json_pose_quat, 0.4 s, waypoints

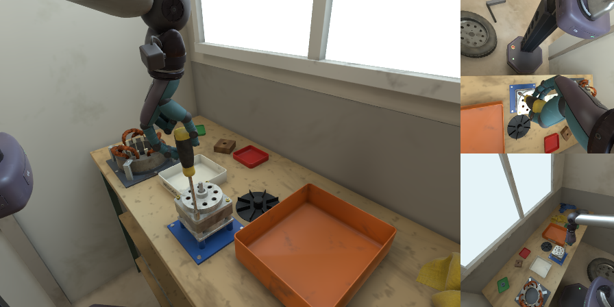R 415 -247 1120, 41 -23 -88, -69 56 -46, 30, tips 15 25 124, 24 70 125, 6 72 125, -10 43 56, -22 42 51. Base. Camera 221 -652 1360, 51 69 -51, 78 -62 -5
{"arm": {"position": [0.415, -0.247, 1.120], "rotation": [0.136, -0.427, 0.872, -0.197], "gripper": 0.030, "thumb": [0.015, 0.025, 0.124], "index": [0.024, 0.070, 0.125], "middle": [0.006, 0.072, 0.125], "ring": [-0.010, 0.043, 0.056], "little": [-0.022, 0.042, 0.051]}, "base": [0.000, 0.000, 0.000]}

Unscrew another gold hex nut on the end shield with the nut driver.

{"arm": {"rotation": [0.136, -0.428, 0.870, -0.202], "gripper": 0.029, "thumb": [0.015, 0.024, 0.124], "index": [0.024, 0.071, 0.125], "middle": [0.005, 0.073, 0.125], "little": [-0.022, 0.041, 0.051]}}
